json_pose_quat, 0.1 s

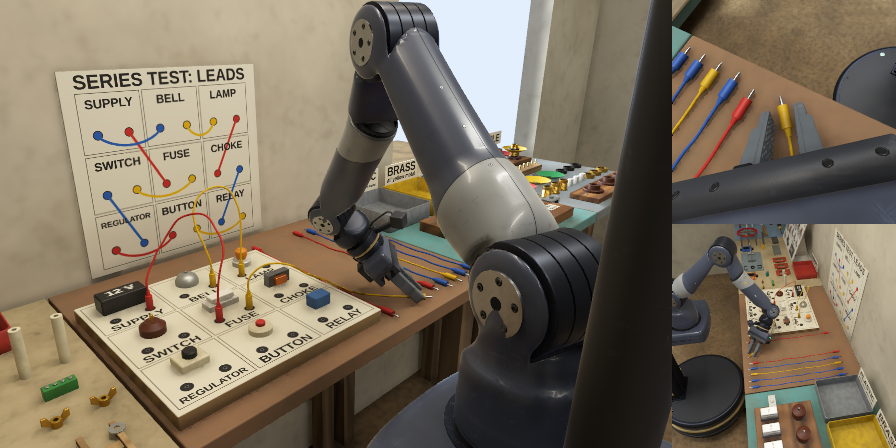R 390 -244 17, -50 -50 -71, -70 72 0, 24. Base. Camera -123 463 467, 67 -65 -34, -70 -72 0
{"arm": {"position": [0.390, -0.244, 0.017], "rotation": [0.354, 0.348, -0.856, 0.146], "gripper": 0.024}, "base": [0.000, 0.000, 0.000]}

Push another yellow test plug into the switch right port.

{"arm": {"rotation": [0.353, 0.348, -0.856, 0.146], "gripper": 0.000}}
